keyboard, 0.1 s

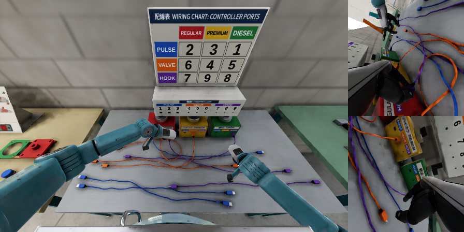R 320 587 264, 41 91 9, -15 -3 99, 16, tips 15 25 125, 15 69 125, 6 44 74. L -27 590 389, -1 91 42, -100 0 -1, 1, tips 15 -36 124, 16 -59 126, 7 -45 62. Base. Head 0 46. Camera 663, 0 72 69, 100 0 0

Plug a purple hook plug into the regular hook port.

R> d5 f4 s3 e2 x1 L> f3 w2 x1 thumb 0 3 1 index -1 -2 2
